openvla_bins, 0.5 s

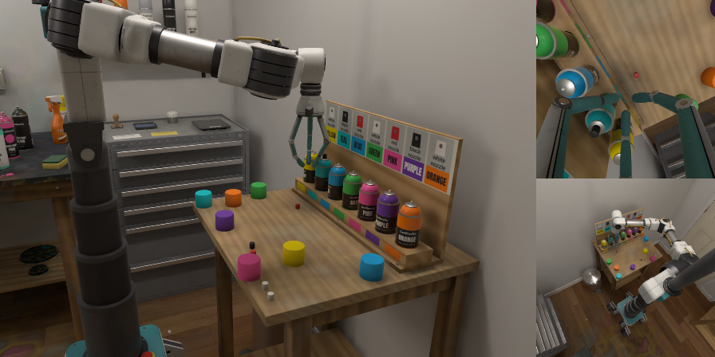R 121 -47 1267, 0 94 33, -80 -20 57, 24, tips 0 -19 200, 16 9 199, -16 9 199. Base. Camera 1364, 1 -94 -33

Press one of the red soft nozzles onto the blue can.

116 176 136 128 128 128 37 128 128 128 128 128 128 128 128 128 128 128 128
